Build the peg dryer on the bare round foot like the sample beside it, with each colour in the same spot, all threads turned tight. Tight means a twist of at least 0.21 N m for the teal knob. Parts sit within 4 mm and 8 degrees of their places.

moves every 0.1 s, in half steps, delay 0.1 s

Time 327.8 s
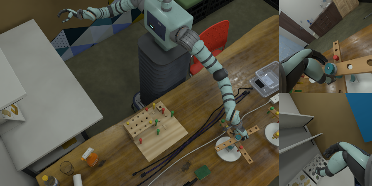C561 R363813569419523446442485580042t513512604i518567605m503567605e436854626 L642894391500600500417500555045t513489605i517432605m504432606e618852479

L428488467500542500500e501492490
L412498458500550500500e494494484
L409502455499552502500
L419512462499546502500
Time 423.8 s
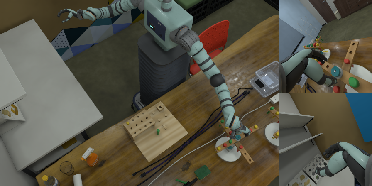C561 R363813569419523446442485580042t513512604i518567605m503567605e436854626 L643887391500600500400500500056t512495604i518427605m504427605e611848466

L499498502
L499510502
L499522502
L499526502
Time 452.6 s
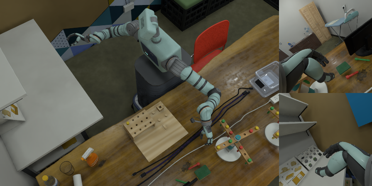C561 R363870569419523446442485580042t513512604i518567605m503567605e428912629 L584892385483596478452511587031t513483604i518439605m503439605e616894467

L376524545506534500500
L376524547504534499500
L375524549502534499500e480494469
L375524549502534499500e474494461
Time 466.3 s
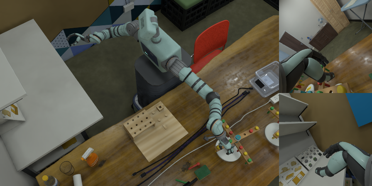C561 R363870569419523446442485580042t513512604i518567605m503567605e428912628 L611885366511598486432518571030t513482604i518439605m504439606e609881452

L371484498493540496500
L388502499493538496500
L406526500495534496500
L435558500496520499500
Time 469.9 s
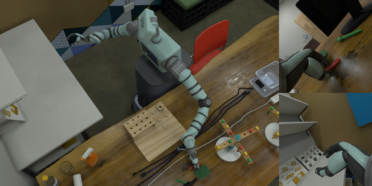C561 R363870569419523446442485580042t513512604i518567605m503567605e428912628 L579953362511597476460526588019t513476604i518445605m504445605e602907458

L501496502
hold
Lt500496500i500505500m500504500
hold
Lt500496500i500505500m500504500
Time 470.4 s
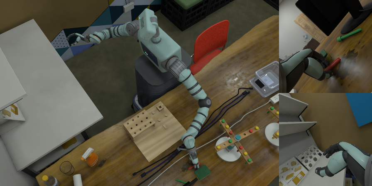C561 R363870569419523446442485580042t513512604i518567605m503567605e428912628 L579953362511597476460526588016t513475604i518447605m504446605e602907458

Lt500496500i500505500m500504500
Lt500496500i500505500m500504500
Lt500501500i500501500m500504500
hold
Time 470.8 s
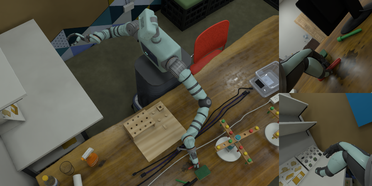C561 R363870569419523446442485580042t513512604i518567605m503567605e428912628 L579953362511597476460526588009t513472605i518451606m504450605e602907458

Lt500495498i500505498m500500499
Lt501489497i500507498m500501499
Lt501486496i499509497
L494490507500504500500t501488497m500503499
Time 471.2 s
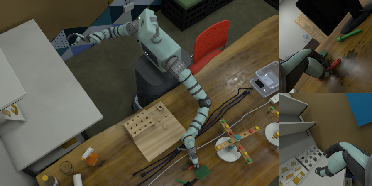C561 R363870569419523446442485580042t513512604i518567605m503567605e428912628 L579953362511597476460526588007t513471604i518452606m504451605e602907458

L480478517500510500500
L454474535500518500500t500498499i500505498m500502499
L424478555500528500500t500499500i500503499e520494518
L405484568500536500500t500498499e518494518
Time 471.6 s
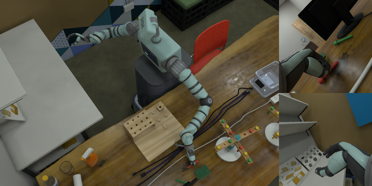C561 R363870569419523446442485580042t513512604i518567605m503567605e428912628 L571950367508597475469526592000t513465603i517456604m504454604e604906460

L397486574500540500500t500500501i500502501m500502501e514496515
L394488577502542501500
L395486576502542501500m500503501
L395486574501542502500t500498501m500504501
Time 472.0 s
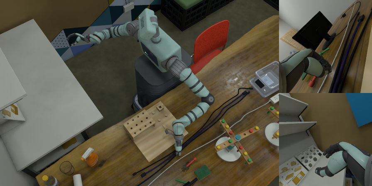C561 R363870569419523446442485580042t513512604i518567605m503567605e428913628 L549947384501597474498526597000t513467604i517457606m504455605e607906463

L395486576501542502500t500497501e493498490
L429490552500530500500t500499500m499500500e493496488
L473494521t501494498i500505499m500502499e496496493
Lt501496498i500504499
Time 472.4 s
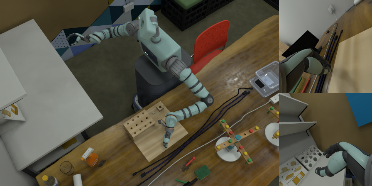C561 R363870569419523446442485580042t513512604i518567605m503567605e428912628 L531945396495596474521526594000t512466605i517457606m503457605e606906462

Lt501495498
hold
L502496501
L514496494500490500500t501498500i500500499m500498500
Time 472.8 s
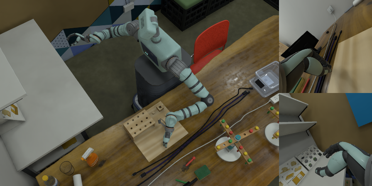C561 R363870569419523446442485580042t513512604i518567605m503567605e428912628 L531945396495597475521526594000t512465604i518458605m504459605e606906462

L532494484500478500500t500505500i500494500m500492500
L552494471500466500500t500510500i500490500m500488500
L568492461500454500500t500510500i500488500m500488500
L576492455500448500500i500490500e481524501
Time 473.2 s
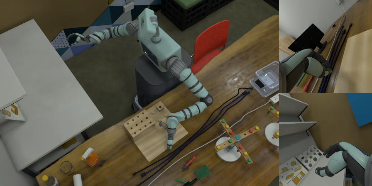C561 R363870569419523446442485580042t513512604i518567605m503567605e428912628 L540945391500597474503526597007t512471604i518453605m504450605e606908463

L578492454498446499500e476522495
L580492455498446499500e471524492
L580492455500446500500e465522486
L577492456500446500500e462520481
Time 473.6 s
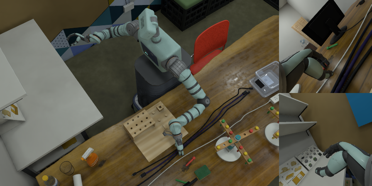C561 R363870569419523446442485580042t513512604i518567605m503567605e428912628 L557944381509597476464525590019t512476605i518445606m504445605e601913463

L573490457499450498500e462514474
L555500468499462498500e469508478
L535510481499478498500
L517508490498490499500
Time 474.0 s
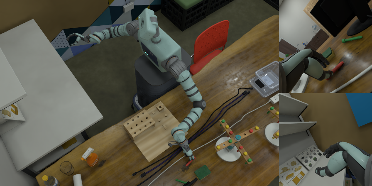C561 R363870569419523446442485580042t513512604i518567605m503567605e428912628 L570944373516597481438525574019t512476605i518445606m504445605e594916459

L507502498
L502498501500500500500
L499496502
hold
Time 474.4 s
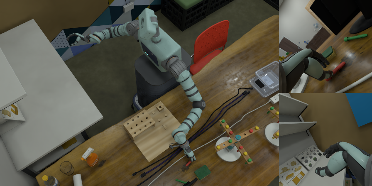C561 R363870569419523446442485580042t513512604i518567605m503567605e428912628 L572945372517597481436525573019t512476605i518445606m504445605e593916459

L499498502
L504512499
L508530494
L510536493
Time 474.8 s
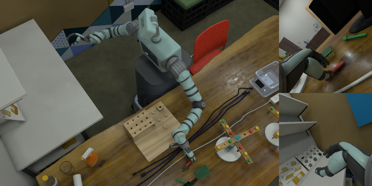C561 R363870569419523446442485580042t513512604i518567605m503567605e428912628 L572947371517597481436526573019t512476605i518445606m504445605e593916459

L508532494
L505520497
hold
hold
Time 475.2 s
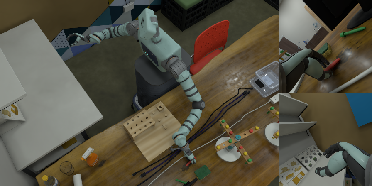C561 R363870569419523446442485580042t513512604i518567605m503567605e428912628 L573953370517597481436526573019t512476605i518445606m504445605e592916459

hold
Lt500498500i500502500m500501500
Lt500495500i500506500m500504500
hold
Lt500495500i500506500m500505500
Lt500495500i500506500m500505500
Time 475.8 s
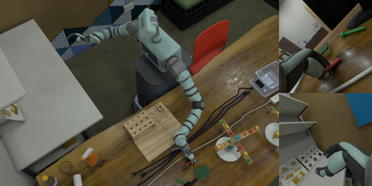C561 R363870569419523446442485580042t513512604i518567605m503567605e428912628 L574954370517597481436525573012t513472604i518449606m504447605e593916459

Lt500501500i500501499m500505500
Lt500497499i500504499m500500499
Lt501492498i499506498m500501499
Lt501487496i499508498
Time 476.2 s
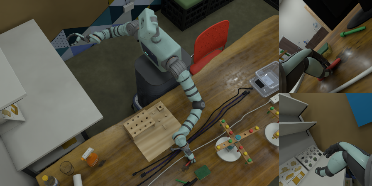C561 R363870569419523446442485580042t513512604i518567605m503567605e428912628 L574953370517597481436526573009t513473605i518451606m503451606e593916459

Li499508497m500503499
Lt501488496i500510497m500504499
L491486508500506500500i500510496
L476474518500514500500m500504498
